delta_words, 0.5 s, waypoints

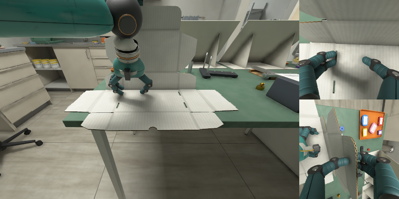R -43 -38 451, -1 91 42, 1 -42 91, 1, tips 0 -9 129, 12 9 131, -12 9 131. L -67 185 362, -8 90 42, 100 8 1, 61, tips 0 40 138, 12 -38 139, -12 -38 139. Base. Head 0 32. Camera 202, 0 52 85, 100 0 0

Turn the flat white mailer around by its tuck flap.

R away 1 tipaway 0 close 1t500506499i500489492m500489493 L down 14 tipaway 0 open 1t500501500i500500500m500501500 B500500500
